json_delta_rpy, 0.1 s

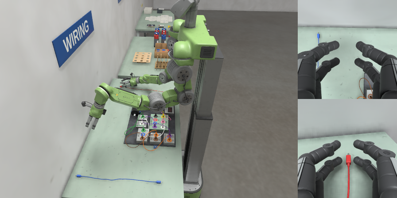R 560 -494 849, 95 -11 -31, -12 -99 0, 22, tips 18 -19 147, 18 19 147, -18 20 147, -18 -19 147. L 569 335 1087, 41 0 -91, 0 -100 0, 30, tips 18 23 147, 18 -23 147, -18 -23 147, -18 23 146. Base. Camera 159 1207 1925, 7 -80 -59, -100 -9 0

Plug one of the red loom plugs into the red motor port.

{"right": {"position": {"x": 0.2, "y": -1.0, "z": -6.5}, "grip": 0.11, "thumb": {"thumb_x": 0.0, "thumb_y": 1.6, "thumb_z": -1.0}, "index": {"index_x": 0.0, "index_y": -2.8, "index_z": -1.9}, "middle": {"middle_x": 0.0, "middle_y": -4.1, "middle_z": -2.0}, "ring": {"ring_x": 0.0, "ring_y": 3.8, "ring_z": -1.9}}, "left": {"position": {"x": 0.3, "y": -0.3, "z": 0.0}}}
